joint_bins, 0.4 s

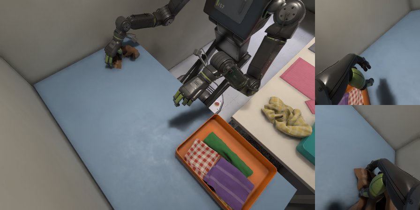R joints 23 21 1 81 27 -68 -13, 566 -332 15, 0 0 -100, 99 14 0, 59, tips 15 10 124, 23 83 125, 6 85 125, -10 40 65, -21 39 59. L joints 28 15 -17 116 11 -90 19, 531 159 181, 21 -2 -98, -97 9 -21, 30, tips 15 -24 125, 24 -69 125, 6 -70 125, -10 -40 66, -21 -39 60. Torso joints 440. Base. Camera 874 347 830, -34 -32 -88, -76 65 5

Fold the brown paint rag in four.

128 128 128 128 128 128 128 66 129 142 126 127 119 127 128 119 126 128 128 126 128 128 125 128 128 128 128 128 128 128 80 128 128 128 128 128 128 128 128 128 128 128 128 128 128 128 128 128 128 128
